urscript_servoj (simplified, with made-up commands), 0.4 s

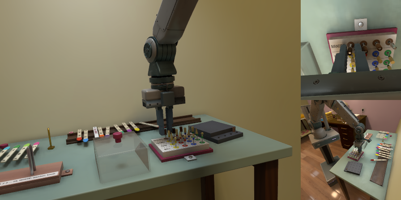R joints -13 46 17 93 -18 44 14, 565 238 48, 0 0 -100, 42 -91 0, 13. Torso joints 560. Camera -25 176 232, 97 16 -16, 15 -99 -8
servoj([-0.2302, 0.7976, 0.3039, 1.6247, -0.3172, 0.7664, 0.2462])
rq_move(226)
set_torso([0.560])

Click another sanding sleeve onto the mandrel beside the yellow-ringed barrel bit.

servoj([-0.2248, 0.7688, 0.3127, 1.6205, -0.3060, 0.7987, 0.2382])
